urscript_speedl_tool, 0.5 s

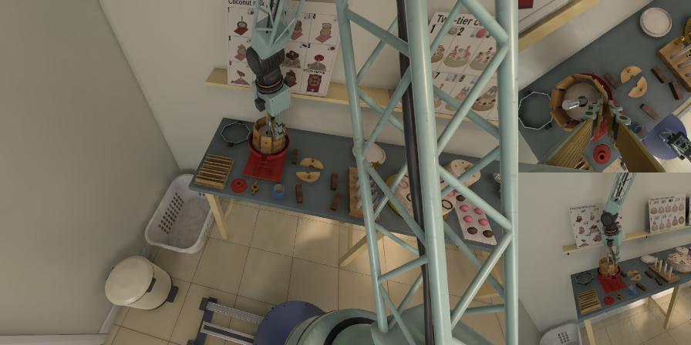R 77 639 675, 18 98 11, 53 0 -85, 9. Base. Camera 844, 0 81 59, 100 0 0

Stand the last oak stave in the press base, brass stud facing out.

speedl(in_tool([-0.005, 0.000, 0.025, 0.00, 0.00, 0.00]), a=5)
rq_move(255)
set_base([0.000, 0.000, 0.000])
